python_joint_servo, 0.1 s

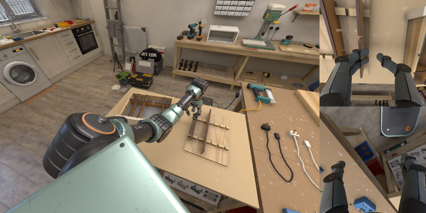R joints -33 6 142 1 -108 -87, 237 -264 61, 2 -7 -100, -1 100 -7, 126, tips 0 -75 146, 12 74 147, -12 74 147. L joints 40 10 67 8 -107 -67, 609 318 116, 0 0 -100, -45 89 -1, 17, tips 0 17 146, 12 -17 147, -12 -16 147. Torso joints 817. Base. Head 49 45. Camera 106 61 721, 46 53 -71, 75 -66 0
right.servo_j([-0.568, 0.099, 2.470, 0.010, -1.887, -1.523])
right.gripper.move(0.126)
right.move_thumb(0.000, -0.075, 0.146)
right.move_index(0.012, 0.074, 0.147)
right.move_middle(-0.012, 0.074, 0.147)
left.servo_j([0.704, 0.173, 1.165, 0.142, -1.868, -1.177])
left.gripper.move(0.017)
left.move_thumb(0.000, 0.017, 0.146)
left.move_index(0.012, -0.017, 0.147)
left.move_middle(-0.012, -0.016, 0.147)
torso.move(0.817)
base.move(0.000, 0.000, 0.000)
head.move(0.854, 0.789)

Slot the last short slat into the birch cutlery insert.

right.servo_j([-0.569, 0.097, 2.471, 0.008, -1.887, -1.525])
left.servo_j([0.738, 0.106, 1.096, 0.080, -1.826, -1.167])
left.gripper.move(0.016)
left.move_index(0.012, -0.016, 0.147)
